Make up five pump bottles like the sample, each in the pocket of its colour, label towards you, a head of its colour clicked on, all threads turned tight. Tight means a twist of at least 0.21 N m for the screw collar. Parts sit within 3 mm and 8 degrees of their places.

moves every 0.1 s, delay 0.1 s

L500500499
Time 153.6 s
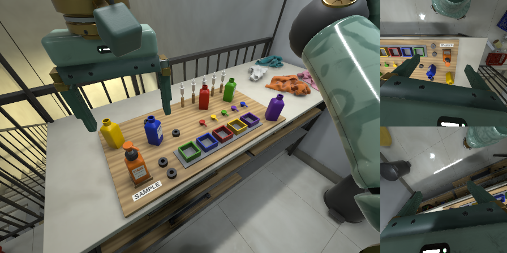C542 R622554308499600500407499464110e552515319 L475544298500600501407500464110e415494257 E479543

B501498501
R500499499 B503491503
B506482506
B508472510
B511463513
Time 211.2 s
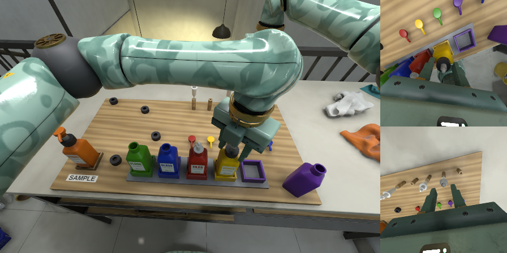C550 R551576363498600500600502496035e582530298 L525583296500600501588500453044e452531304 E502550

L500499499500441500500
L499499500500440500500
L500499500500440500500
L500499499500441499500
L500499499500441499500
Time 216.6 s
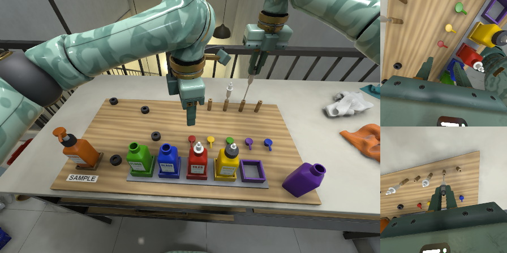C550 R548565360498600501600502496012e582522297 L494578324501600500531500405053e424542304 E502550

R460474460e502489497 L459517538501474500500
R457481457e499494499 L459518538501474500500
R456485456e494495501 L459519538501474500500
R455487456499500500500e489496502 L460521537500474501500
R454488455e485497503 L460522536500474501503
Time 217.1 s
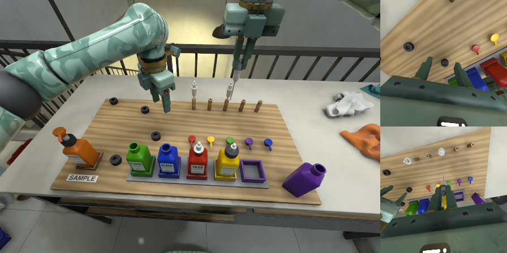C550 R529554342499600501600501496012e582519296 L474587343501600500568500427053e415547301 E502550

R454491455e479498505 L461524536501474500500
R454492455 L464526534501475500500
R454493455 L472526526501479500500
R454494455 L483523517501485500500
R454496454 L492513508502492501500
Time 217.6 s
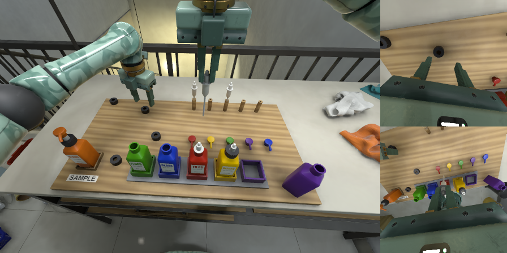C550 R503549317499600500600501496012e567517298 L454602361501600499594499467056e415554300 E502550

R456498455
R464502463 L501499500501500500500
R473505473
R486504486
R495501495
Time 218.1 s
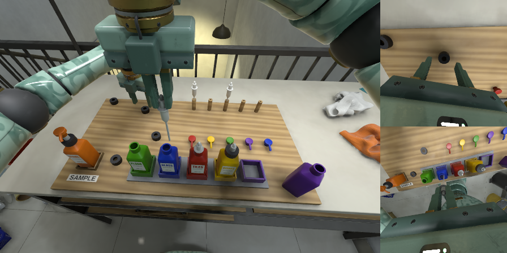C550 R485549298500600500600500496012e553518299 L453604363500600501596500471056e415555300 E502550

hold
hold
hold
R501517500e501518505
R501534499e503529507
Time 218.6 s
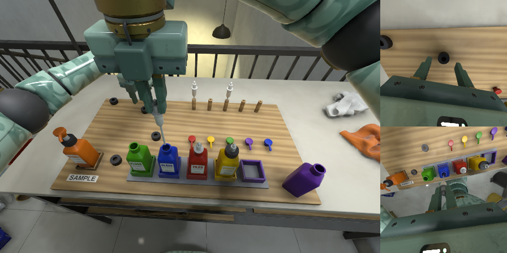C550 R484550298499600499600501496012e553518299 L453604363500600501596500471056e415555300 E502550

R501546500e504535507
R500548499e504536505
R500545499
R500535500 L500502499
R500524499 L500512499
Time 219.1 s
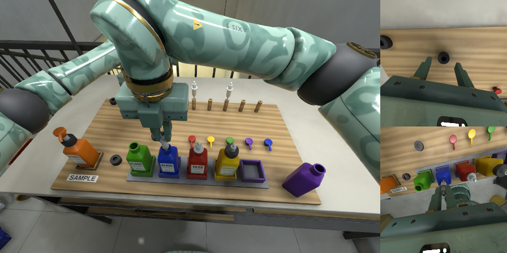C550 R484573298499600499600501496012e554535302 L453604363500600501596500471056e415555300 E502550

R500516499 L500522499500500500487
R500509499 L500522500
R500506500 L500515500
hold
R500500499500500500517 L501501499500500500479
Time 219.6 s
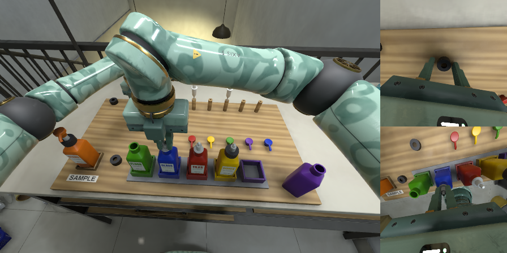C550 R484580298499600499600501496012e555541302 L453613363500600501596500471043e416559299 E502550

hold
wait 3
L500500500500500500490
R500497500501499500500 L500499500
R500493500501494500500 L500494499
R500489500501488500500 L500487498500499500500
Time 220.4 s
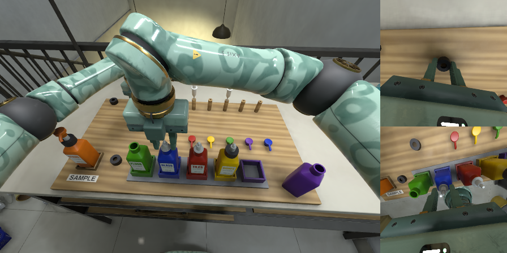C550 R484580298499600500600501498029e555540302 L453613363500600500596500471030e416559299 E502550

R500483499501481500500 L503476493500491500500
R503479499502475500504 L506468487500481500500
R518479497502473501500 L511462476500469500500
R535482495501473501503e536488499 L516460467500460500500
R549487493501472501500e549493496 L520462460499455500500
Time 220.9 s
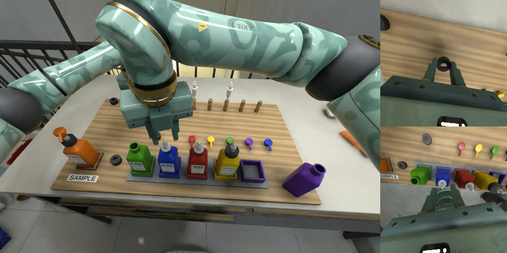C550 R489571298498600502593501537036e563531301 L456598356500600502600500504030e409550299 E502550

R556493492502472501503e557498492 L521465457498454500500
R558498491502472501500 L522467455499454499500
R559502491501473500504 L522469454499454499500
R560503491501473500500 L522470453498455499500
R560504490500472500503 L523471453498455500500
